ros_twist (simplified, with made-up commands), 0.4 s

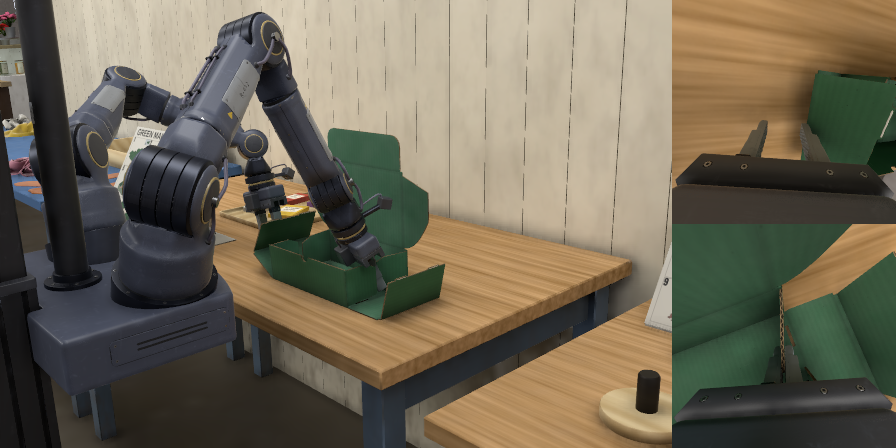R 536 -107 19, 41 -12 -90, -26 -96 1, 3. L 513 226 49, 0 -27 -96, 1 -96 27, 46. Base. Camera -398 -1141 531, 60 75 -27, 77 -63 -4

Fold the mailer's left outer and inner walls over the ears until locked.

right_twist: {linear: {x: 0.000, y: 0.000, z: 0.000}, angular: {x: 0.00, y: 0.00, z: 0.00}}
right_gripper: {position: 0.004}
left_twist: {linear: {x: 0.001, y: -0.087, z: 0.040}, angular: {x: -0.60, y: -0.01, z: 0.01}}
left_gripper: {position: 0.048}
cmd_vel: {linear: {x: 0.000, y: 0.000}, angular: {z: 0.000}}
